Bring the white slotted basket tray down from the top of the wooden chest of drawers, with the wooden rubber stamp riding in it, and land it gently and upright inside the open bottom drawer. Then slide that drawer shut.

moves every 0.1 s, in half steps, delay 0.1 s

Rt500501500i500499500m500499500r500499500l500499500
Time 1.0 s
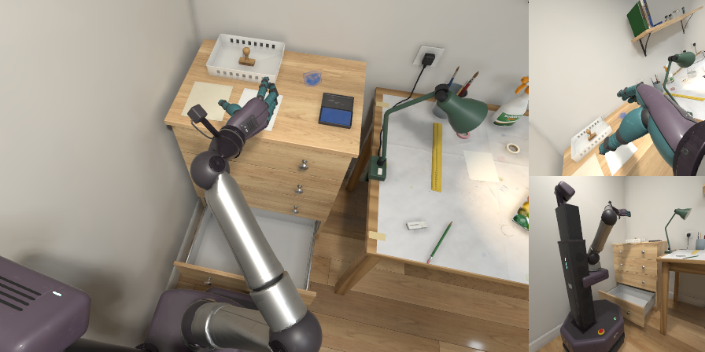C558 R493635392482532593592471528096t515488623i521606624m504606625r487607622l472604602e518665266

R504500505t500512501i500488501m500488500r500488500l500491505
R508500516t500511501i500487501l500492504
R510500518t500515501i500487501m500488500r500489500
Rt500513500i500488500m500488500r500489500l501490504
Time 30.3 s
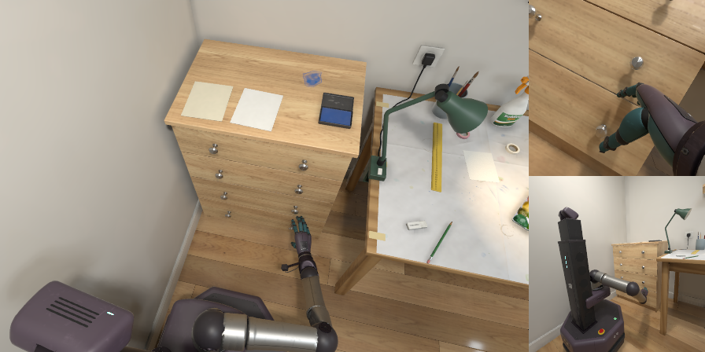C558 R540860392479570568505431572096t515490624i521604625m501622619r484624613l472604603e550785273

R465414430m502481508r503480511
R467418442m501481507r503478512
R472428453r502485506l500499501
R476442465
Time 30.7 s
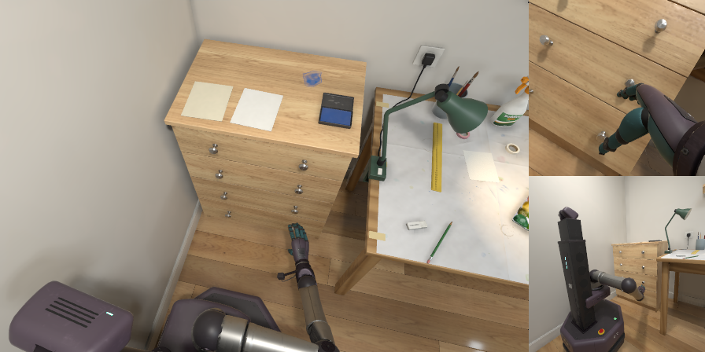C558 R534847380479571568504431573096t515488623i521605624m504611624r487614619l472604602e549773259

R482456476r500497501
R487470485l500501500
hold
hold
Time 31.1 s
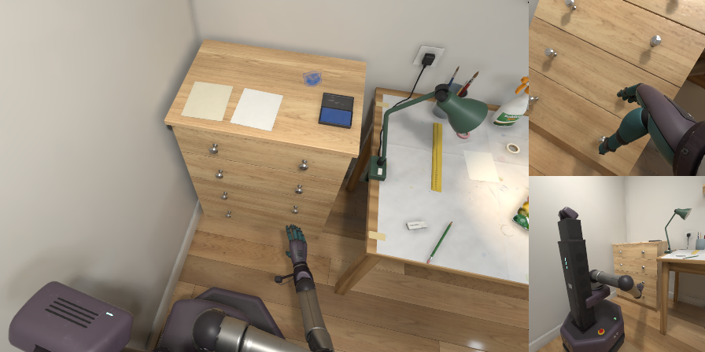C558 R531838375479571568504432573096t515488623i521605624m504607625r488607622l472604603e547766253

hold
hold
hold
hold
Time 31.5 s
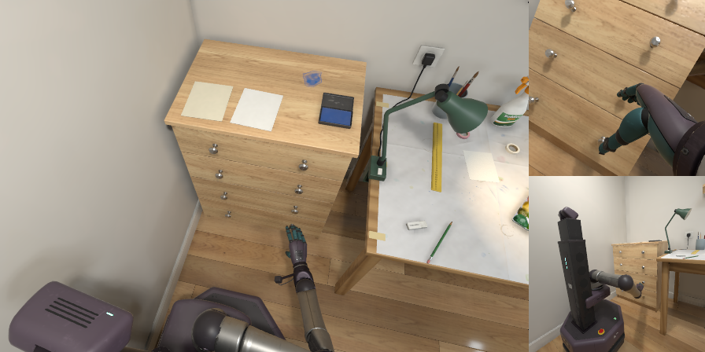C558 R531838375479571568504432573096t515488623i521605624m504607625r488607622l472603603e546765252

hold
hold
R500498500
hold
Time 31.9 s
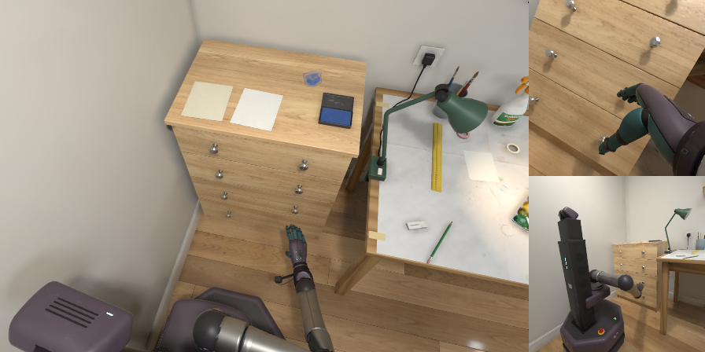C558 R531838375479571568504432573096t515488623i521605624m504607625r488607622l472603603e546765252

done
